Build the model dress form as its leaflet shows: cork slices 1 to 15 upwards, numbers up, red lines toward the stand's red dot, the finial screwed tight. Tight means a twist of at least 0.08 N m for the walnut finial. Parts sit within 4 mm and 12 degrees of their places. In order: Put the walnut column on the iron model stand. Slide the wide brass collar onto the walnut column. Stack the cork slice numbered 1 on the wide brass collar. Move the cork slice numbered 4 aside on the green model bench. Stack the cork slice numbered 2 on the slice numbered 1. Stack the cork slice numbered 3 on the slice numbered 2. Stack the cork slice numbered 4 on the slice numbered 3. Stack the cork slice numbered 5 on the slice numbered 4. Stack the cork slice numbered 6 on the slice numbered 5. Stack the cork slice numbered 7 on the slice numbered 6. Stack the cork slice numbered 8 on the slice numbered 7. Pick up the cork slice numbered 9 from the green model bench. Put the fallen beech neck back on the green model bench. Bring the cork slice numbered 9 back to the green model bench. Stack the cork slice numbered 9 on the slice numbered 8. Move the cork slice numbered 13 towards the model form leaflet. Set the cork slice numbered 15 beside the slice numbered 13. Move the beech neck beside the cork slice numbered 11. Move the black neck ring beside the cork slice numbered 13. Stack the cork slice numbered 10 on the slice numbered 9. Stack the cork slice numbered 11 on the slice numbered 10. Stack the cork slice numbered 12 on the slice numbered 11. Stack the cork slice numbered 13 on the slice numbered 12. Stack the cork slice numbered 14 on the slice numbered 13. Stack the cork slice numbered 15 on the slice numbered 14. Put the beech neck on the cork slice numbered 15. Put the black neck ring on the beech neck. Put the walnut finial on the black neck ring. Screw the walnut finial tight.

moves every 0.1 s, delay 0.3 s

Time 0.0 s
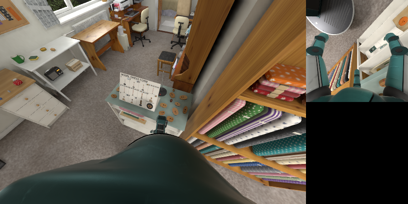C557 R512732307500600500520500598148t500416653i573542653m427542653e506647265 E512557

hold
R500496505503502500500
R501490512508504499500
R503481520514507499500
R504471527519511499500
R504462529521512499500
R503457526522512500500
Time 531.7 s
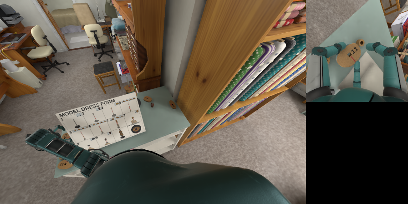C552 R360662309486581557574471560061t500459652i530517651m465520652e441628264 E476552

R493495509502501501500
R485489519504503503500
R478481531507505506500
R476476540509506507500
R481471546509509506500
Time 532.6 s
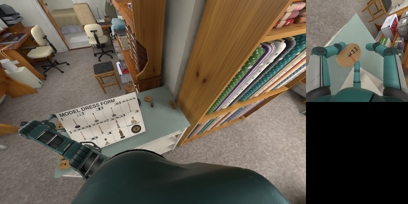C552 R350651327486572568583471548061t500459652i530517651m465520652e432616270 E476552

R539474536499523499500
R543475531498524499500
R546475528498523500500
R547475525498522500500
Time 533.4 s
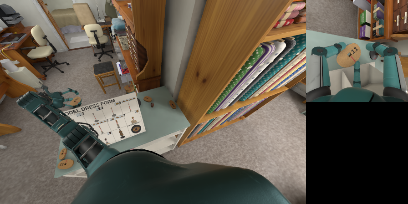C552 R377628358529569566595470490061t500459652i530517651m465520652e430603285 E476552

R550472516496518502500
R550471514496516502500
R551471513496515502500
R551470512496514502500
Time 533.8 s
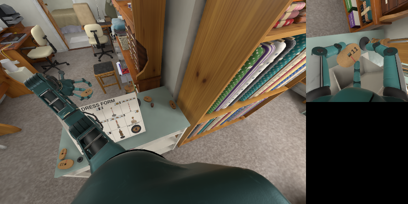C552 R399617366545573551589471464061t500459652i530517651m465520652e434599293 E476552

R551470511496512502500
R551470511497510502500
R550471510497508502500
R542476508498505501500
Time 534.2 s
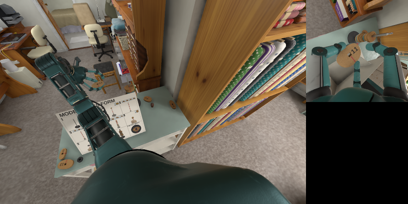C552 R421605372552578536580472446061t500459652i530517651m465520652e441594303 E476552

R532483506499503501500
R520490505
R511494504
R505498502
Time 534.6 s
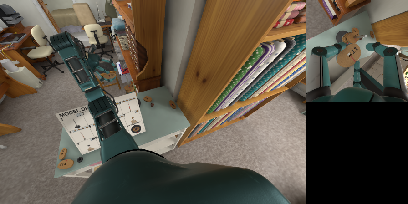C552 R441593375553581527574472439061t500459652i530517651m465520652e449589312 E476552

hold
R501500500
hold
hold
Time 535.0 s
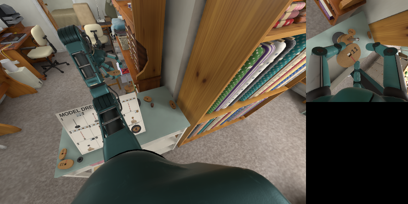C552 R447590377553581526573472438061t500459652i530517651m465520652e452588314 E476552

hold
R511502506
R522504512
R528507514
R527509513
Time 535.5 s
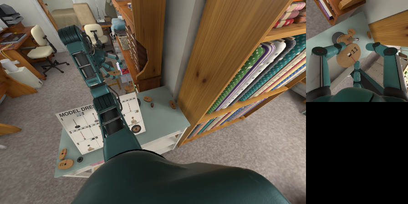C552 R448590377553581526573472438061t500459652i530517651m465520652e452588314 E476552

R521509511
R513507507
R507505504
hold
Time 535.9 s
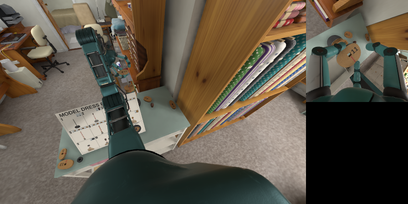C552 R459593383553581526573472438061t500459652i530517651m465520652e459590317 E476552

R501503500
R500505500
R500507500
R500508500
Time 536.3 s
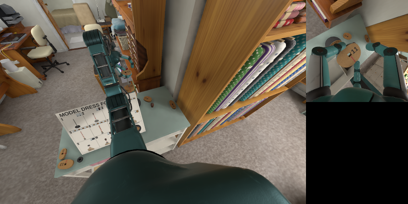C552 R462595385553581526573472438061t500459652i530517651m465520652e462592318 E476552

R500511500
R500513500
R500514500
R500517500499500502500
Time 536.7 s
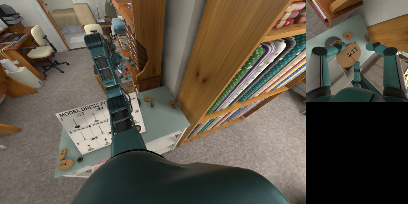C552 R462598385553581526573472438061t500459652i530517651m465520652e463594317 E476552

R502525501496500510500
R504531502492500517500
R504532501493500514500m506498499
R502528500497500507500
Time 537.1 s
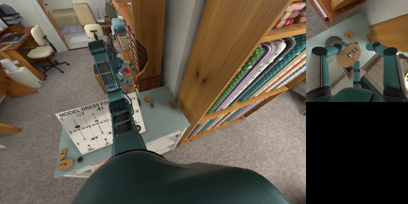C552 R462605385551583525574473438061t500459652i530517651m465520652e464598316 E476552

R500521500m506498499
R500515500m506498499
R500512500m506498499
R500510500m506498499
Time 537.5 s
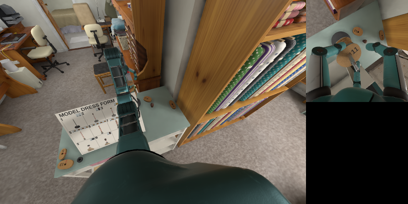C552 R462618385536591518578481440061t500459652i530517651m465520652e471604316 E476552

R500506500m506498499
Rm506498499
Rm506498499
Rm506498499
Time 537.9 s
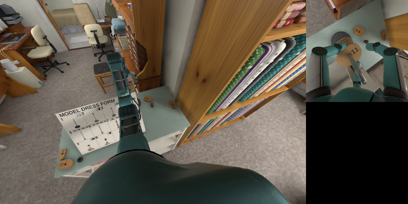C552 R462623385536591518578481440061t500459652i530517651m465520652e472607314 E476552

Rm506498499
Rm506498499
Rt500504500m505498500
Rt500501500m502499500
Rt500499500m499500500
Rt500499500i501501500m499501500
Rt500498500i502501500m498501500
Rt500498500i503502500m498501500
Rt500496500i504502500m496502500
Rt500497500i505503500m498501500
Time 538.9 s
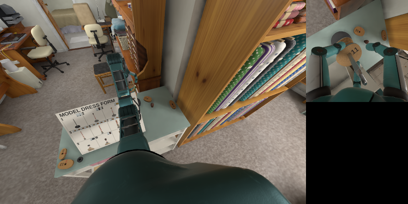C552 R463623385536591518578481440062t500458653i530517651m464521652e472608314 E476552

Rt500499500i506503501
Ri505503501
hold
hold
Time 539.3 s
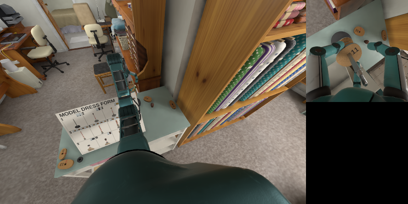C552 R463623385536591518578481440070t500454653i534520652m461523652e472608314 E476552

R500497500t500498500i503502500m498501500
R500493500
R500490500i502501500
R500486500
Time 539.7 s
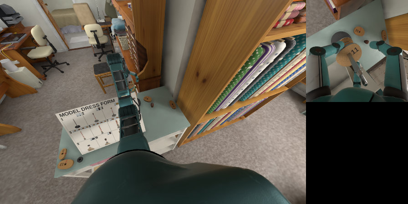C552 R463623385537591518578481440074t500454653i539523652m461523652e472608314 E476552

R500471500
R500455500
R500447500
R502452501499499500500t500497500i502501500m497502500
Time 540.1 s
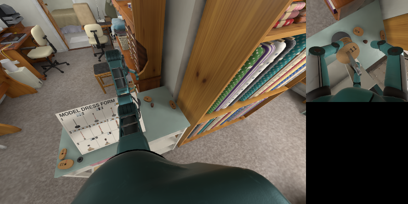C552 R463618385537591518578481440078t500452653i541524652m459523652e471605315 E476552

R513479509497495498500t500492500i507504500m492504500
R524510517494490496500t500490500i509505500m491505500
R531533522493486499500
R531543523495483505500
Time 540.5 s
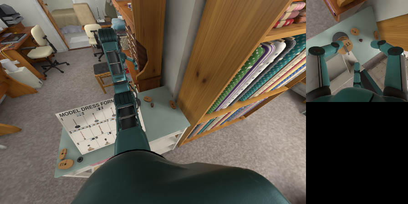C552 R463598386536591519579481441081t500451653i542524652m458524652e470591321 E476552

R532548522496479510500
R532547519497477513500
R531548515497476512500
R529548510496477508500
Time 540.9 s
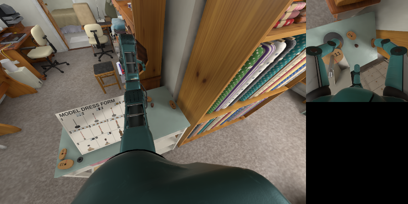C552 R476612394531593518590478462099t500442653i550529652m450529652e480591324 E476552

R522541504497482503500
R515530500498487501500
R507516498499493500500
hold
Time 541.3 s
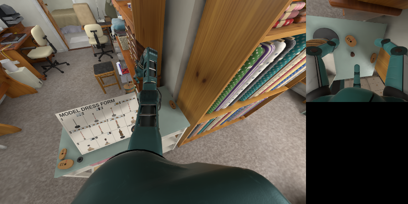C552 R488633400511598519599490495099t500442653i550529652m450529652e496593325 E476552

hold
hold
hold
R500504500e500502501
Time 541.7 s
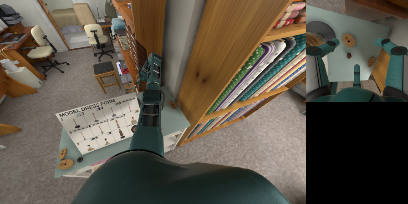C552 R491639400509598519599490504099t500442653i550529652m450529652e500592325 E476552

R500511500e500509501
R500519500e500516500
R500523500e500519501
R500521501e500518500
R500519500e500518501
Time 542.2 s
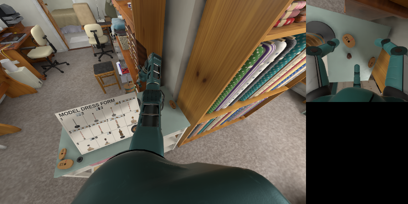C552 R491639400509598519599490504099t500442653i550529652m450529652e499592325 E476552

R500516500e500517501
R500517499e500518501
R500517500e500517500
R500516500e500516501
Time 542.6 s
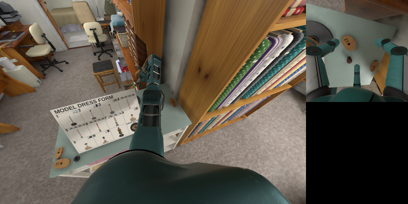C552 R491641400509598519599490504099t500442653i550529652m450529652e499593325 E476552

R500516500e500516501
R499516500e500517501
R499515500e500517501
R500510500e500514501
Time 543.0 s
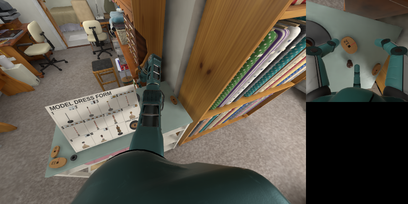C552 R491641400509598519599490504099t500442653i550529652m450529652e499593325 E476552

Re500508501
hold
hold
hold
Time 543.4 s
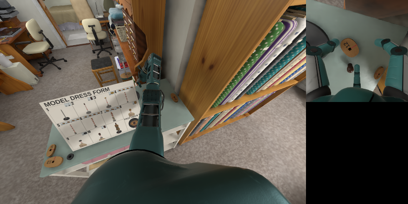C552 R491640400509598519599490504099t500442653i550529652m450529652e499592325 E476552

hold
hold
hold
hold
R500509500
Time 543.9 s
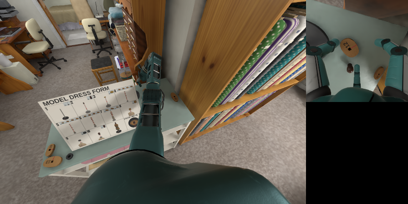C552 R491639400509598519599490504099t500442653i550529652m450529652e499592325 E476552

R501517502
R502521502
R502519502
R501515502
R500510502
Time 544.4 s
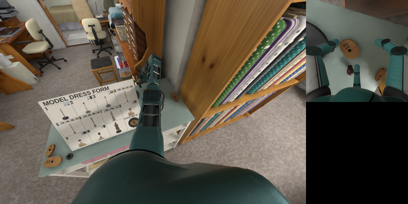C552 R491642400509598518599490504099t500442653i550529652m450529652e500592325 E476552

R500506501
R500505500
hold
hold
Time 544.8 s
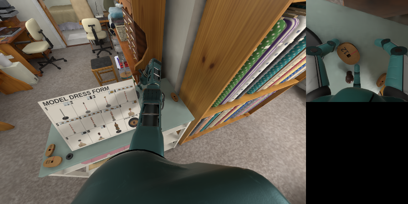C552 R491649401509598519599490504099t500442653i550529652m450529652e500591325 E476552

hold
Rt500506500i495497500m505497501
Rt500512500i490494500m510494500
Rt500503500i497498500m505497500
Rt500505499i493496499m509495499
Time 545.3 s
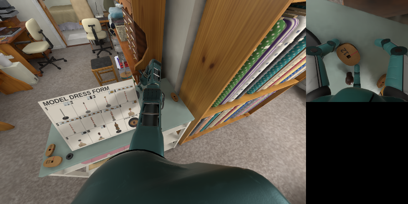C552 R491649401510598519599490504099t500442653i550529652m450529652e500591325 E476552

hold
Rt500507500i494496500m509495500
R500499500t500508500i495497500m509494500
R500496500
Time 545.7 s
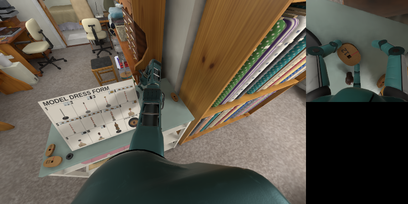C552 R491650401510598518599490504086t500448652i543525652m455526652e500591325 E476552

R500490501500500500500t500507499
R500484501
R500481500
R500482499
